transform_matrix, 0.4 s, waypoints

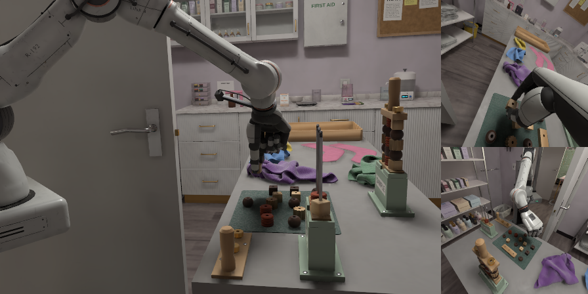R 717 -169 907, -6 12 -99, 90 45 0, 9, tips 21 45 176, 22 86 178, 9 63 96, -14 58 85, -30 57 76. Base. Camera -71 -904 1187, 65 74 -20, 74 -67 -5
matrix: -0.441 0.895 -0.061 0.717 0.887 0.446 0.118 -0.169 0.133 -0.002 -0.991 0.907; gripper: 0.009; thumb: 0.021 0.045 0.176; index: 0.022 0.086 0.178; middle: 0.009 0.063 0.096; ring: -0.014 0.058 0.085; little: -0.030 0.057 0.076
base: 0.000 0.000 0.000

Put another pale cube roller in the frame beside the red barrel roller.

matrix: -0.282 0.959 -0.045 0.685 0.950 0.285 0.129 -0.236 0.136 -0.006 -0.991 0.978; gripper: 0.000; thumb: 0.022 0.058 0.172; index: 0.024 0.073 0.174; middle: 0.009 0.063 0.090; ring: -0.014 0.060 0.080; little: -0.030 0.059 0.072
